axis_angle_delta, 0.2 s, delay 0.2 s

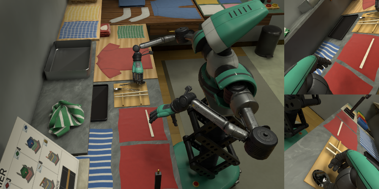R 439 -385 52, 1 1 -100, -3 100 1, 34, tips 15 23 124, 21 72 126, 4 72 125, -12 72 121, -27 74 109. L 365 212 254, -2 0 -100, -90 44 2, 96, tips 15 12 123, 21 -106 124, 4 -106 125, -13 -107 122, -28 -104 102. Base. Camera 544 1078 1210, -6 -75 -66, -100 8 0

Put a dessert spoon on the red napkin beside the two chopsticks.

right position: -1.0 -0.9 -0.1; rotation: -0.75 0.14 0.65 1.0; gripper: 5.1; thumb: 0.0 -0.9 0.0; index: 0.0 0.8 0.0; middle: 0.0 0.8 0.0; ring: 0.0 0.9 0.0; little: 0.0 0.8 0.0
left position: 0.0 0.0 0.0
base: 0.0 0.0 0.0
